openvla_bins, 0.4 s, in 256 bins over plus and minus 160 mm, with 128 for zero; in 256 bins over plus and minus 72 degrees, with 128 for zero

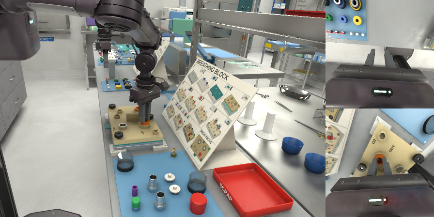R -66 34 870, -6 91 40, -61 29 -74, 16. L -288 -222 1210, -5 91 40, 28 40 -87, 27. Base. Camera 1321, 6 -91 -40

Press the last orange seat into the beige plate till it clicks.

127 137 132 128 128 128 36 127 128 128 128 128 128 62 128 128 128
